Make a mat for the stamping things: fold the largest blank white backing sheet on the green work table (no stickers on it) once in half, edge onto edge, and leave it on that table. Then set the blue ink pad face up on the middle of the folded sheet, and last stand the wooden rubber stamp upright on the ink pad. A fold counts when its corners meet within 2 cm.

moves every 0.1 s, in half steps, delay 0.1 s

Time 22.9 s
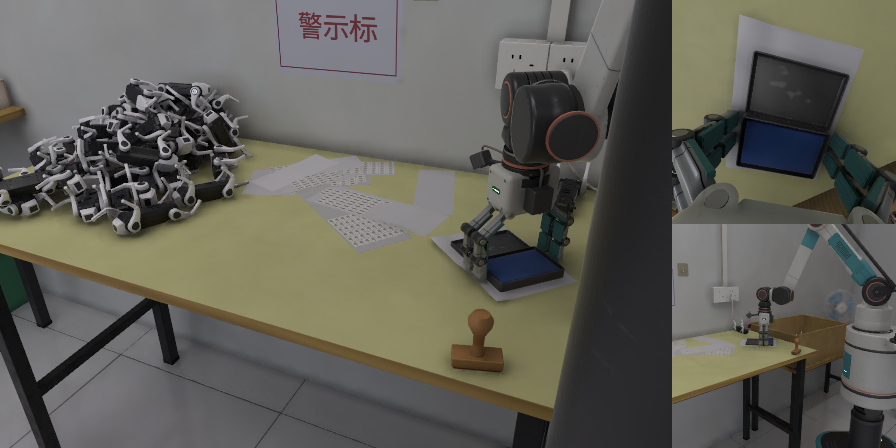C529 R563619433500600500594499533120e563468369

hold
R500482498
R500466496500500500495
R495456486498500500500
R489450477498500500484
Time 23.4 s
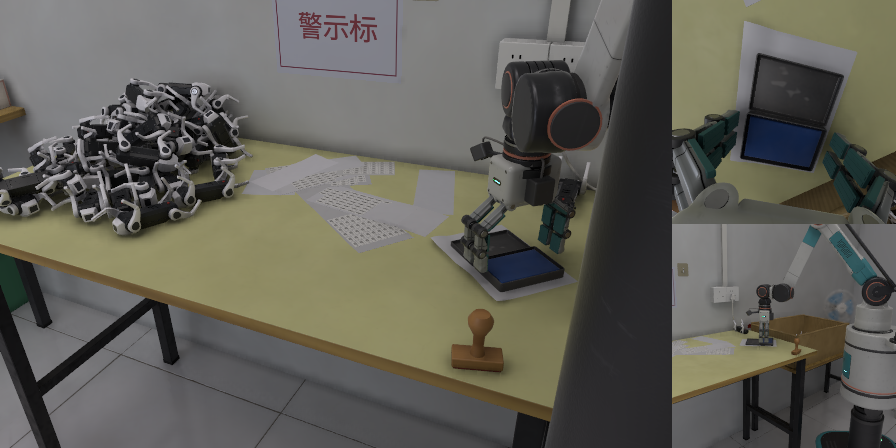C529 R563615433500600500594500533116e563466366

R482434463496498498500
R475424449494498498484
R469426436494498498500
R464436426494496498488
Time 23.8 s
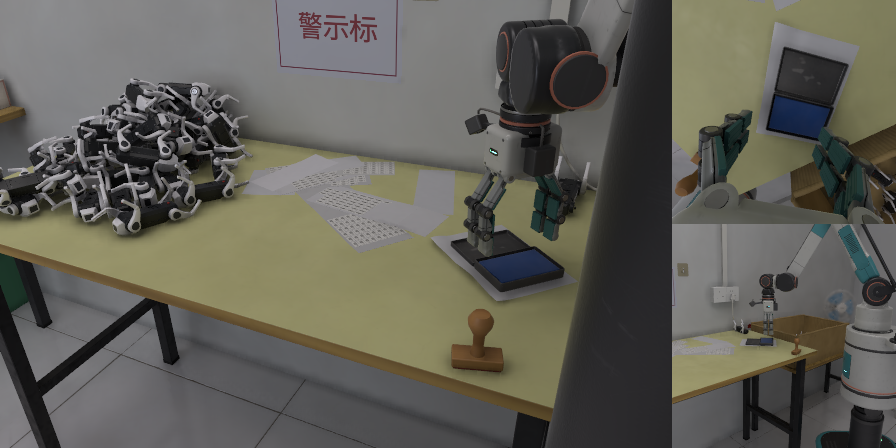C529 R559601424501600496594500534091e561456354

R461456416494496498500
R457474410494498498491
R455488406494498498500
R455496406494498498493
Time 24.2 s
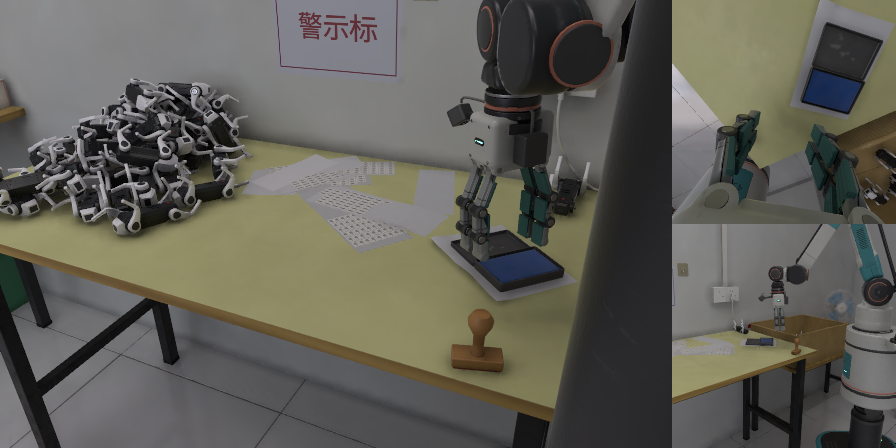C529 R550592406503600492593500536074e558448337

R455500408494498498500
R459502414494498498497
R468502434
R480502455496498500500
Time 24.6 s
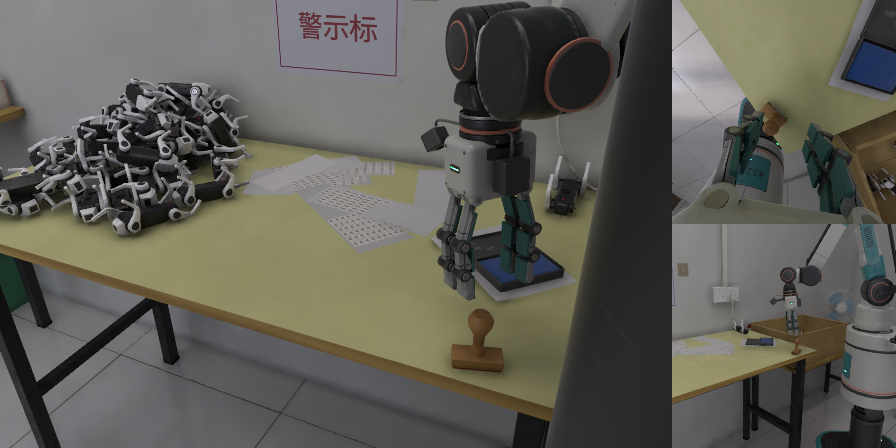C529 R541593387506599489593499538066e555444328

R491500476
R498498492
hold
hold
hold
